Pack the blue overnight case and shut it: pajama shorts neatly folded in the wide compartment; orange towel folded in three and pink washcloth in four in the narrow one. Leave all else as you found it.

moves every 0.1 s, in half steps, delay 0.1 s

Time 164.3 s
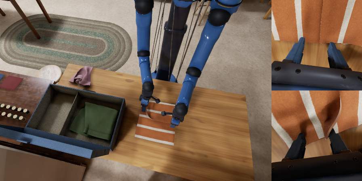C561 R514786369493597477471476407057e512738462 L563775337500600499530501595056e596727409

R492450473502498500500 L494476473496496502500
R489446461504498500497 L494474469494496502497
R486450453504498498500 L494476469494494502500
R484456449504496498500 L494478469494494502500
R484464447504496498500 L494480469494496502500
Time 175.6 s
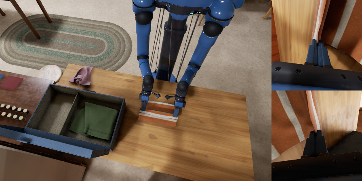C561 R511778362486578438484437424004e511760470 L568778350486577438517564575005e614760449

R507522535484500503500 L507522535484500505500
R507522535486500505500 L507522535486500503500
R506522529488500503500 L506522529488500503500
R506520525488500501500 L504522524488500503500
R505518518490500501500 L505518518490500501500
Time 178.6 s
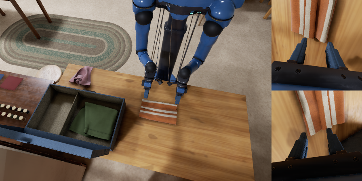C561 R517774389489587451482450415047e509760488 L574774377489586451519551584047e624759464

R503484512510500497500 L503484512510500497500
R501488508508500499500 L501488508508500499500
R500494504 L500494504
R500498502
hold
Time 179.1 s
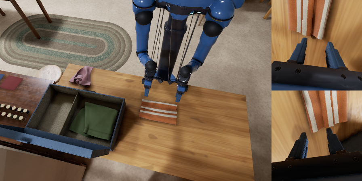C561 R517771391490590457481456412047e510760483 L574771380490590457519545587047e621759460

hold
R500500496502496502500 L498500496500506498500
R501502490504490504503 L497500492500512494503
R499504486504484506500 L495502488501518492500
R499504484505478506500 L495502484503522490500
R500504480507474509500 L493502481503526488500
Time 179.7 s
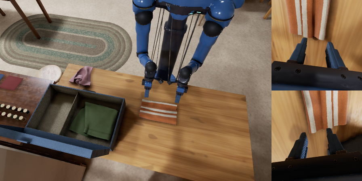C561 R517771389491591459491458410047e510760481 L573772378490590458531543585047e620760458

R500504478507470511505 L489504481501530488505
R500506478507468513500 L490506479501530488500
R500506476507470513500 L492506479501530486500
R500506478507470511500 L489504481501530486500
R500506478507470511503 L488504481501530488503
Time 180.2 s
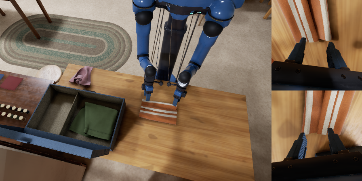C561 R517773383492592463521465409052e511760473 L571773372490592463558536573052e615760452

R500506478509470513500 L489506481503532488500
R502504476509470513500 L489506481503532486500
R502506478507470511500 L489506481501530486500
R500506478507468511500 L490504479501530488500
R500506478507468509500 L488504481501530488500
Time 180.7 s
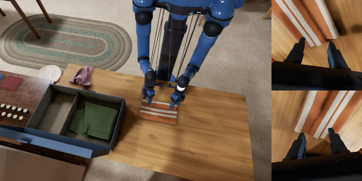C561 R518775377492594468550476417055e512759465 L568775367491594467581526553055e611760445

R502506476507470509503 L486506481503532488503
R502506474507470507500 L484506479505532488500
R504504474507468507504 L484506479505532490504
R504504472507468507500 L482506478505532490500
R504504472508468505500 L482504476503532490500
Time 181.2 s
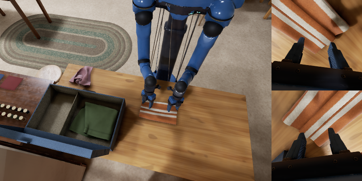C561 R518776370494596473574486435058e513757457 L564777361492596473595515526059e606758437

R502506472510468505500 L482504478503532490500
R502506474509468507500 L482506480505530490500
R504506478507468507500 L483508483505530490500
R503508482508468505500 L487510485505532490503
R503510486508468505503 L491512489505532490500
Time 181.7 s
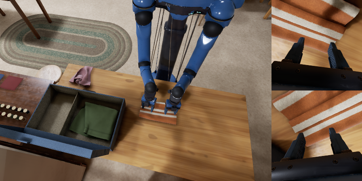C561 R519778363496598479591495460059e514755448 L559779355495598480600505497059e601756429

R501512490507470507500 L493512493503530492500
R500516496504480504500 L496518498502520494500
R500522500502490502500 L500524500502510496500
R500524502 L500522500
R500522502 L500520502
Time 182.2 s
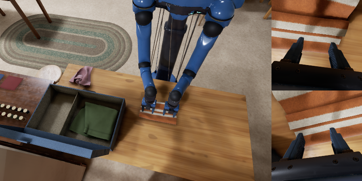C561 R519783361496599483598500478062e514754445 L558784354497599484598499478062e599755426

L500512502
R500502500
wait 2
R502500502 L502500504
R504498506 L503500508
R503498512 L503498510
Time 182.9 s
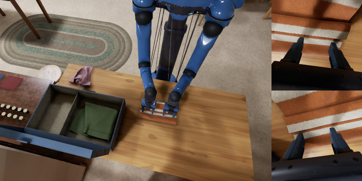C561 R520786361496599483598500478062e514754446 L558786354497599483598500478062e600756428

R503498516 L503498514
R505500518 L503498518
R504500520 L504500520
R504500520 L506500521500500502500
R506500521 L506498521
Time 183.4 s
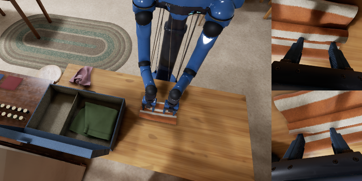C561 R520785365496598483598500478062e514755450 L559786359497599483598500478062e601757431

R505500518500500500497 L505498518500500500497
R503500516 L503500516500500500509
R503500512 L503500512
R503500508500500500496 L501500508
R502500504500500500509 L502500504
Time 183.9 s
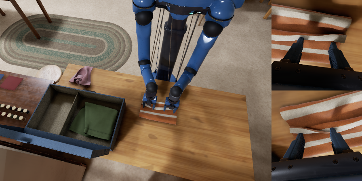C561 R522785370496598483598500478062e514757454 L560786363496598483598500478060e604758435

hold
hold
hold
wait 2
R500498502 L500500502
R500498506 L500498506
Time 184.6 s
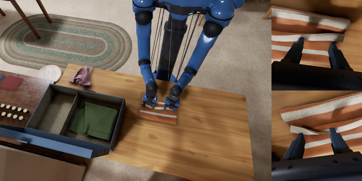C561 R522785371496598483598500478061e514757454 L560786364496598483598500478061e604758435

R501500508 L501498508
R501500510 L501498510
R501498512 L501498510
R503498512 L503498512
R503500512 L503498512
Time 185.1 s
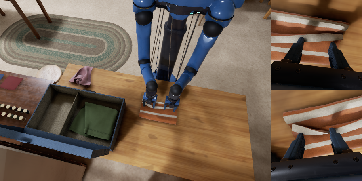C561 R522785373496598483598500478061e514757456 L560785366496598483598500478061e604758436

R503500512 L503498512
R503498512 L503498512
R503498510 L501498510
R501498508 L501498508
R500500506 L502500506
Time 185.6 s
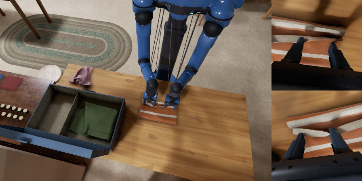C561 R523785376496598483598500478061e514758459 L561785369496598483598500478061e606759439

hold
hold
hold
R502494504496498502500 L500494504496498500500
R504488506492498501500 L501488508490498501500
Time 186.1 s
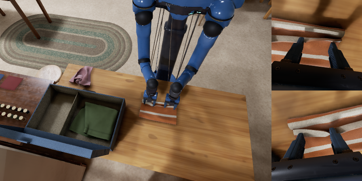C561 R523785377496598483598500478061e514758460 L561785370496598483598500478061e606759439

R503484508488500503500 L503484508486500503500
R500480506486500505500 L504480504486500503500
R494478500 L506478498492500501500
R485478493496500500500 L507478489
R477484486 L510484479
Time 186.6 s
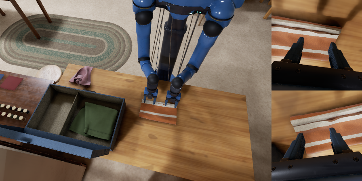C561 R522780378494596473598500479061e513759464 L562780371494596473598500479061e609760443

R475488482502500500500 L512488475
R478494480504500500500 L512494475502500498500
R482498480506500498500 L508498475506500498500
R486502481508500499500 L506500474506500498500
R488502481506500498500 L504502476506500498500
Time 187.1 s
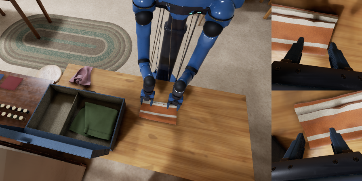C561 R516778373495597476598500479061e513758458 L565778364495597476598500479061e606759438

R491504483504500498500 L501504482506500498500
R495504488504500500500 L501504488
R496500494 L500502494
L500500498
R500500500
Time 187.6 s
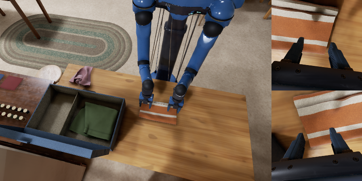C561 R515779369495598480598500479061e512756453 L565779360496598479598500479061e604758433

hold
hold
R502504500502500498500
R504508500504500498500
R506514500508502499500
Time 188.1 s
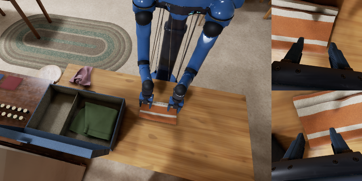C561 R515779369496598481598500479061e512756452 L565779360496598479598500479061e604758433

R508518503510502497500
R506520502510500497500
R502522502512500497500
R502522502512500497500
R502520500510500497500
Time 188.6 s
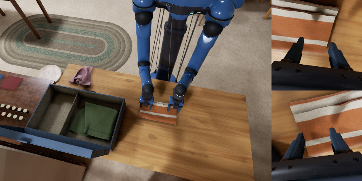C561 R516785370498600491598500478061e512755450 L565779360496598479598500479061e604758433

R500516500506500498500
R500512500504500498500
R500506502
R500500500502500500500
hold
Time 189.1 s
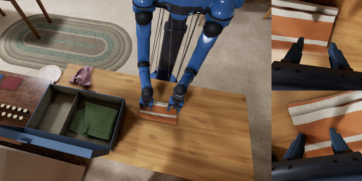C561 R516788370500600496598499478061e512755448 L565779360496598479598500479061e604758433

hold
hold
R500502502
R500506502
R500506500
R500506500
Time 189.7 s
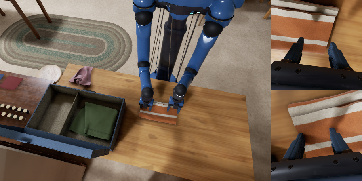C561 R516789370499600497598500478061e512755448 L565779360496598479598500479061e604758433

R500506500
R500506500
hold
R500504500
hold
R500506500
hold
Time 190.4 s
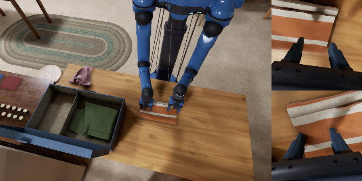C561 R516790370499600497598500478061e512755448 L565779360496598479598500479061e604758433

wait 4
R502506500500500500493
R504506498
R506506498500500500490
R506506498500500500490
R506506498500500500490
R506506498500500500490
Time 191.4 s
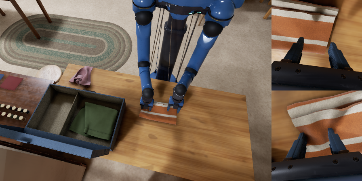C561 R517790369499600497598500478051e513755448 L565779360496598479598500479061e604758433

R506506498500500500490
R506506498500500500492
R506506498500500500490
R506508498500500500492
R506508498500500500490
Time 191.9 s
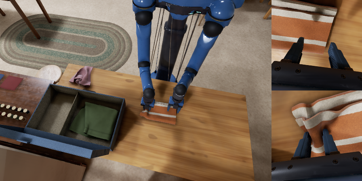C561 R519790369499600496598500478031e513754447 L565779360496598479598500479061e604758433

R506506498
R506508500500500498490
R508508499
R508506501502500500491
R508508501502500500491
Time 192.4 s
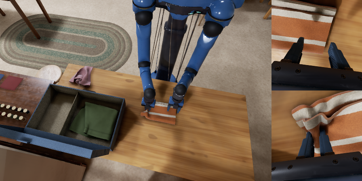C561 R520790369500600496598499478018e513754447 L565779360496598479598500479061e604758433

R506508500500500500492
R504506500500500500492
R502506500500500498492
hold
hold
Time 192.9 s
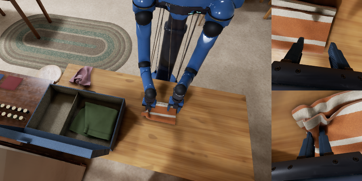C561 R521790368499600496598500478016e514754447 L565779360496598479598500479061e604758433

hold
R502504500 L500496500
R502496500e500488500 L500488500e500488500
R502482500e500474500 L500478498e500474500
R502468500e500462500 L500466500e500462500
R500456500e500458500 L500456502e498458498
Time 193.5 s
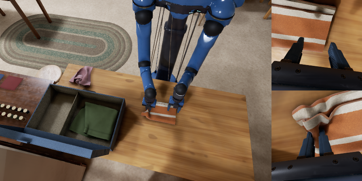C561 R521788368500600496598499478016e514752447 L565776360496598479598500479061e604755433

R500446500e500456496 L500446502e496456496
R500450500e500458498 L500450500e498458496
R500456500e500458498 L500458498e500458498
R500456500e500458498 L500458500e500458498
R500458500e500458500 L500460500e500458500
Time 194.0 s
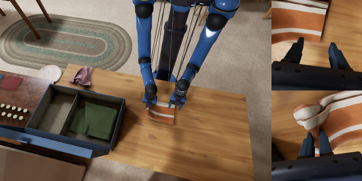C561 R521775368500600496598499478016e514740447 L565763360496598479598500479061e604743433

R500458500e500458500 L500458500e500458498
R500458502e500458500 L500456500e500458498
R500458500e500458500 L500458500e500458500
R500460500e500458500 L500460500e500458500
R500460500e500458500 L500460502e500458500
